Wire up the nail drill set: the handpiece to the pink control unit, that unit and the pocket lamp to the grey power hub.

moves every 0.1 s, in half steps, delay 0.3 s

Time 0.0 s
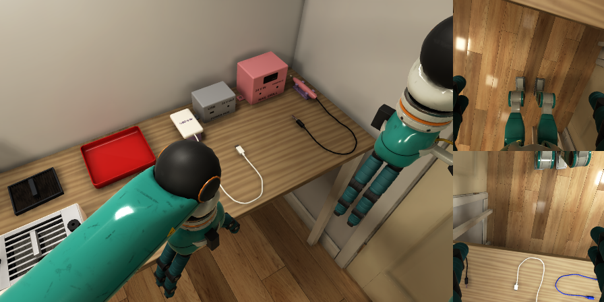C550 R558599318499600500426500433126t500425646i512574647m488574647e629559329 L489626299500600501573500568126t500575645i512426647m488426647e446582240

hold
R500494500e505486487 L500494500e499504504
R501478498e512460466 L500478500e499504508
R503460499502500501500e516436448 L503460499502500501500e500496511
R503448499e515424440 L503446499e505484510
R503446499501500503500e511422438 L501444498e508476507
R500452500e507426443 L500452500499500502500e508472503
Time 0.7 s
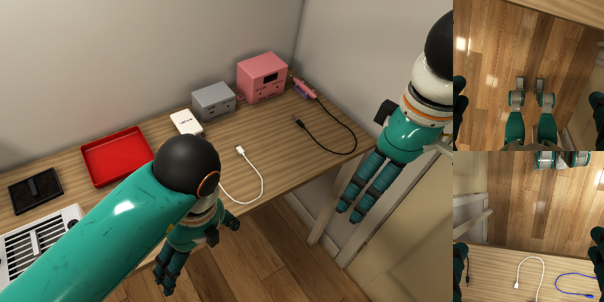C550 R558596318499600500426500433126t500425646i512574647m488574647e630556325 L488622299500600501573500568126t500575645i512426647m488426647e446583241

R499456502e501430454 L500458500e508470501
R497466501e497438473 L499468502e507476498
R497484503499502497500e494456492 L499486504499500497500e504488499
R497502503e495482502 L499504504e502504501
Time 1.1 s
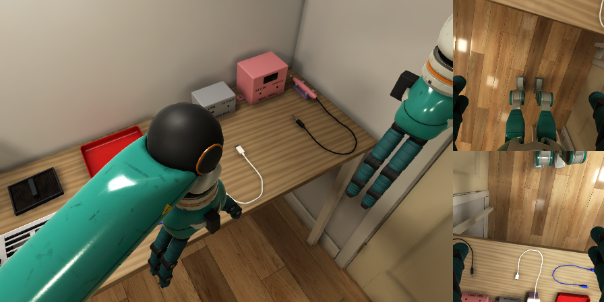C550 R559585317498600501426500433126t500425646i512574647m488574647e633539313 L489610299499600501573500568126t500575645i512426647m488426647e447578242

Re499500504 Le499510502
hold
L501494498
hold
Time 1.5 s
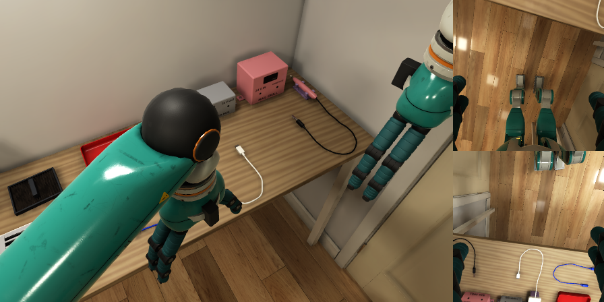C550 R558582318500600500425500433126t500425646i512574647m488574647e632530309 L488609299500600500573499568126t500575645i512426647m488426647e448575242

R500498500 B503500502
B513500510
B527501520
B541502529
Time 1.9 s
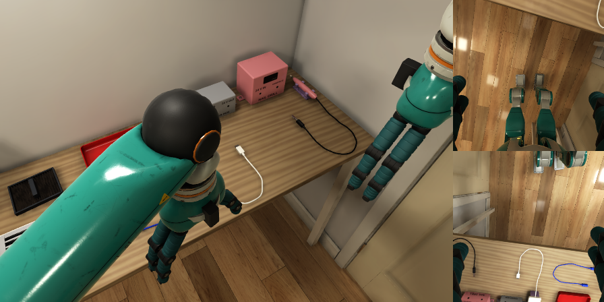C550 R558582318499600501425500433126t500425646i512574647m488574647e632530309 L489608299500600501573499568126t500575645i512426647m488426647e448575242

B552502537
B558502542
B561503544
B560503544
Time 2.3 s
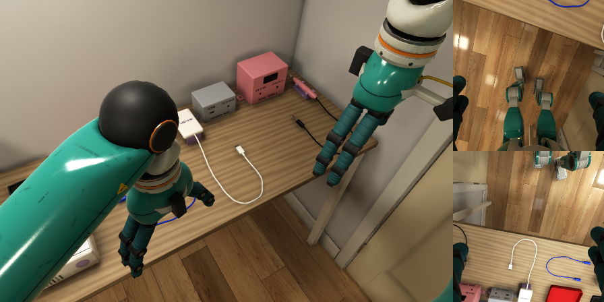C550 R543582326499600501430500429126t500425646i512574647m488574647e620530320 L475608303500600501568499573126t500575645i512426647m488426647e440575243

B555503541
B547502535
B537502526
R507498497 B523501517
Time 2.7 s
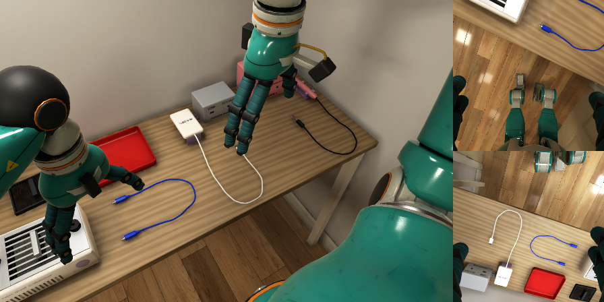C550 R510582340500600500440500420126t500425646i512574647m488574647e589530343 L446608308500600501558499581126t500575645i512426647m488426647e420575244

B509500507
hold
hold
hold
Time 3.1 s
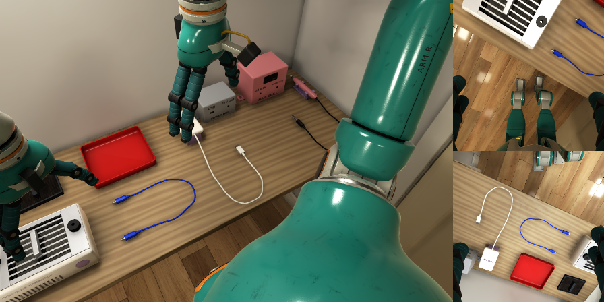C550 R492582345500600500446500416126t500425646i512574647m488574647e567530356 L430609309500600501552499585126t500575645i512426647m488426647e407575243

hold
hold
hold
hold
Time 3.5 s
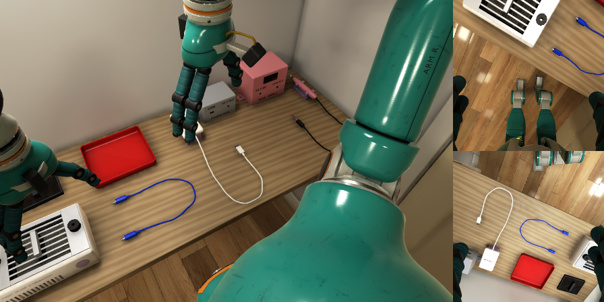C550 R494582345499600500446500416126t500425646i512574647m488574647e567530356 L431608308500600501552499585126t500575645i512426647m488426647e407575242

L500500500 E491503
E468512
E439524
E420531
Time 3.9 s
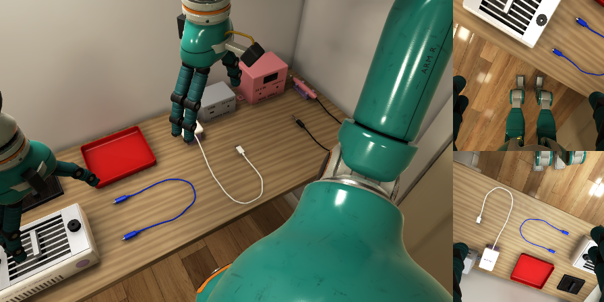C550 R493582345499600500446500416126t500425646i512574647m488574647e567530356 L431608308500600501552499585126t500575645i512426647m488426647e407575243

E421531
E445521
hold
hold
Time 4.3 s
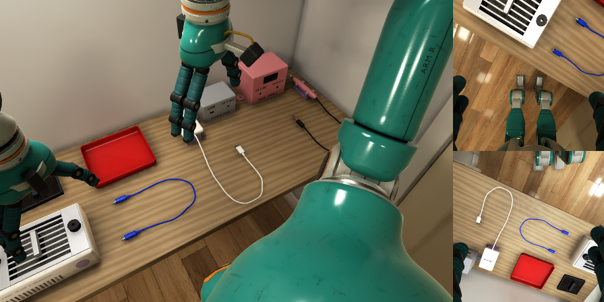C550 R493582345499600500446500416126t500425646i512574647m488574647e567530356 L431608308500600501552499585126t500575645i512426647m488426647e407575243

hold
hold
hold
hold
